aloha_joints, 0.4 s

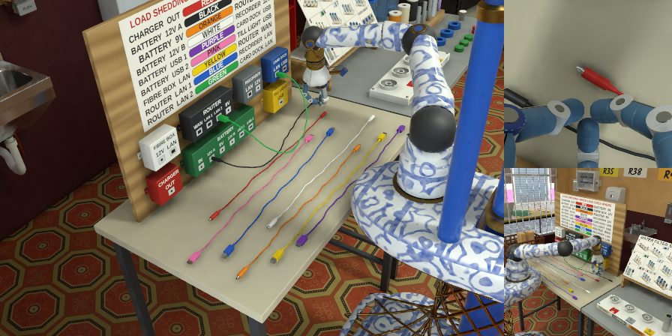R joints 67 75 80 84 97 -84 105, 544 -279 60, 1 -16 -99, -1 99 -16, 6, tips 0 -12 143, 9 5 142, -8 5 142. Torso joints 558. Base. Camera -273 1089 975, 52 -61 -60, -80 -60 -8
[1.169, 1.303, 1.403, 1.469, 1.692, -1.467, 1.837, 0.04, 0.000, -0.012, 0.143, 0.009, 0.005, 0.142, -0.008, 0.005, 0.142, 0.558, 0.000, 0.000, 0.000]

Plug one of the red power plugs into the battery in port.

[1.185, 1.322, 1.406, 1.497, 1.671, -1.462, 1.848, 0.14, 0.000, -0.018, 0.147, 0.016, 0.009, 0.147, -0.016, 0.009, 0.147, 0.558, 0.000, 0.000, 0.000]
